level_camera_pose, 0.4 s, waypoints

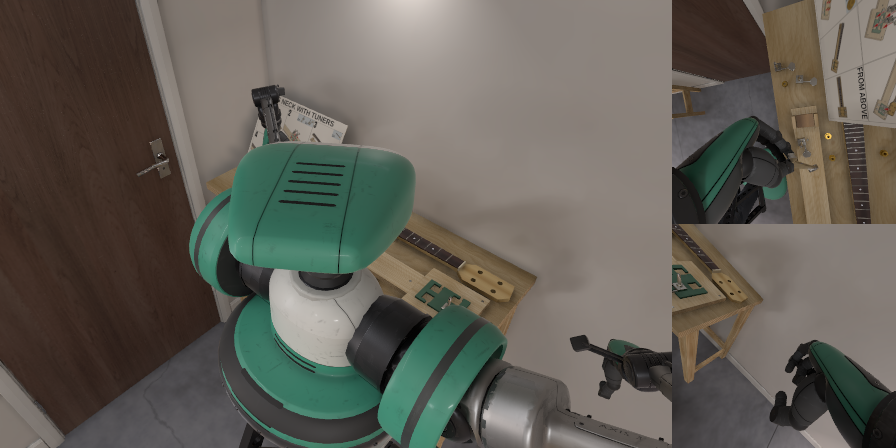R 525 821 483, 1 100 0, 49 0 87, 18, tips 17 24 106, 17 70 108, 7 43 74, -10 41 66, -21 39 59. L -135 773 1196, 68 72 -16, 70 -69 -17, 0, tips 14 -37 124, 23 -51 124, 6 -53 124, -10 -43 55, -22 -42 51. Base. Camera 1890, 0 65 76, 100 0 0
R631705371501600500549500587018t500500500i500500500m500500500r500500500l500500500 L466693549568572484570431483000t500500500i500500500m500500500r500500500l500500500 B500500500

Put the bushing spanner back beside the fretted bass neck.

R631705371500600500549500587018i501500500 L486689547542587475571451449000t509452468i493526484m499521487
